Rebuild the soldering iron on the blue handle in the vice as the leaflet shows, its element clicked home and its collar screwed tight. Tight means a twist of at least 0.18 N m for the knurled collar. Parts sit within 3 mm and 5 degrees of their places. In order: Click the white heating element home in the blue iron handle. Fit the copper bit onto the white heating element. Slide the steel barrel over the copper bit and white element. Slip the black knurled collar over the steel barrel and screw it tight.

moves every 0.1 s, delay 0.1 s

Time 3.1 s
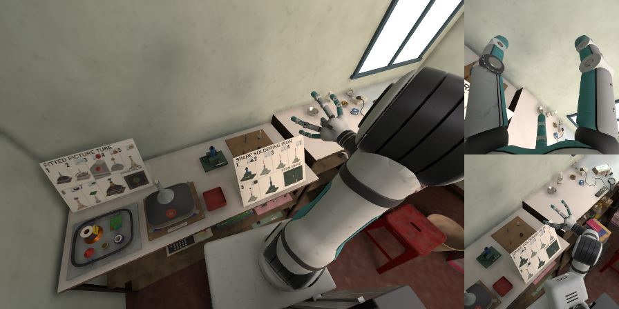C551 R580611390463507593593500537158t500410647i585472647m553573647r447573647l415472647e550534284

hold
B501496500
B505486500
B509473500
R504501503 B513461500
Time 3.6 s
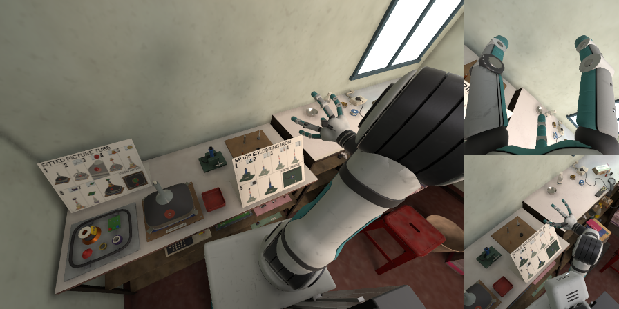C551 R580610390463507593593500537158t500410647i585472647m553573647r447573647l415472647e550534285

B516451499
B518445499
B519443500
B518445500
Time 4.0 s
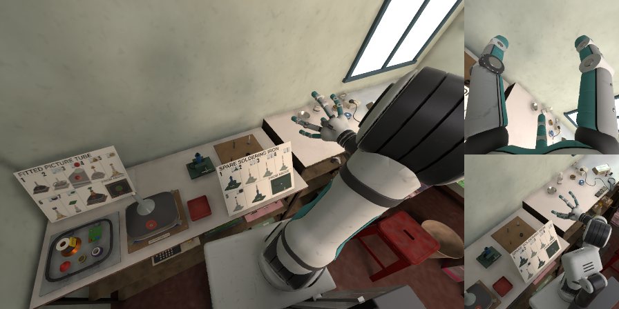C551 R580611390463507593593501537158t500410647i585472647m553573647r447573647l415472647e547534283

B516450500
B514457500
B511468499
B507481499
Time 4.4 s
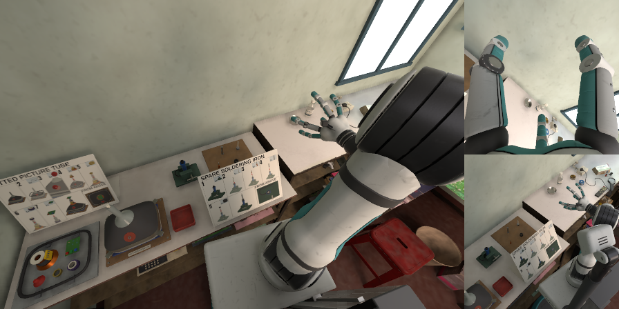C551 R579611390463507593593501537158t500410647i585472647m553573647r447573647l415472647e547534283

hold
hold
hold
hold
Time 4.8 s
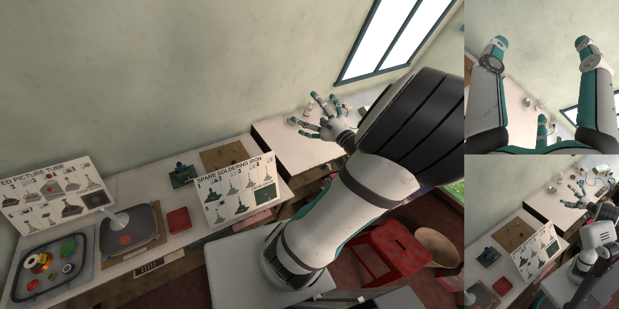C551 R579611390463507593593500537158t500410647i585472647m553573647r447573647l415472647e549534284

hold
hold
hold
hold
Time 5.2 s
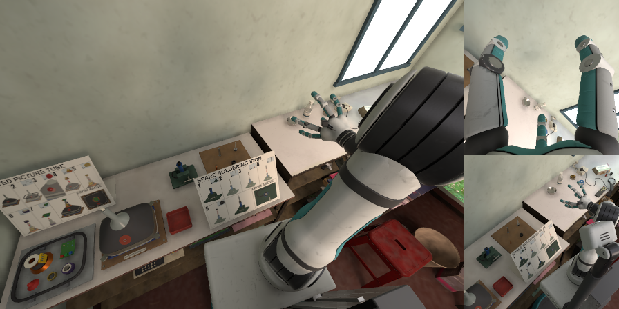C551 R580611390463507593593501537158t500410647i585472647m553573647r447573647l415472647e549534284

R497502501500498499500t500502500i498501500m499498500r501498500l502501500
R494505505499496497500t500506500i494502500m497495500r503495500l506502500
R486512513498490492500t500509500i492503500m495493500r505493500l508503500
R478519519497484488500t500510500i491503500m494492500r506492500l509503500
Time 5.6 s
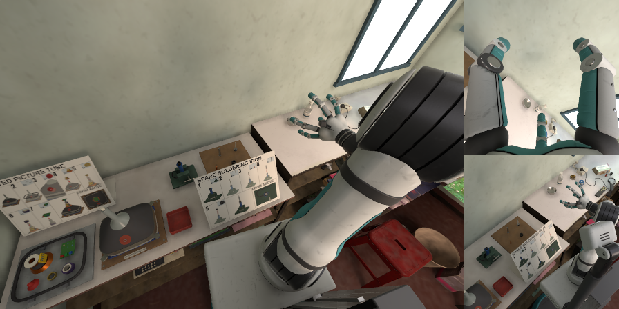C551 R578613392459509591591497542155t500415647i581474647m550569647r450569647l419474647e551534286

R474524523497480485500t500509500i491503500m494492500r506492500l509503500
R472525525497478483500t500507500i490503500m494492500r506492500l510503500
R471525525499477483500t500505500i490503500m494492500r506492500l510503500
R471524524500477483500t500505500i490503500m493491500r506491500l510503500
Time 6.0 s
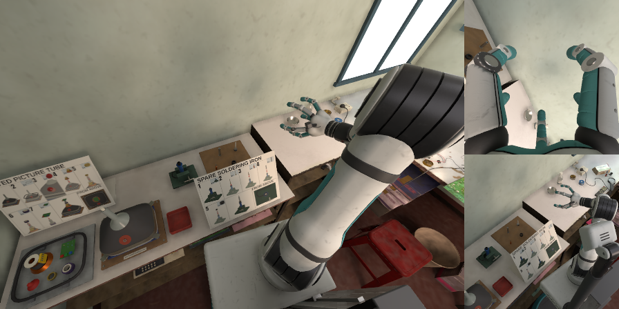C551 R565624402437525573571480568130t500426647i569478647m543559647r457559647l431478647e556538296

R472524524501478483500t500506500i490503500m494491500r506491500l510503500
R472524524502478482500t500507500i490503500m494491500r507491500l510503500
R472523523503477482500t500508500i489504500m494491500r507491500l511504500
R472522523504477483500t500508500i489504500m493491500r507491500l511504500
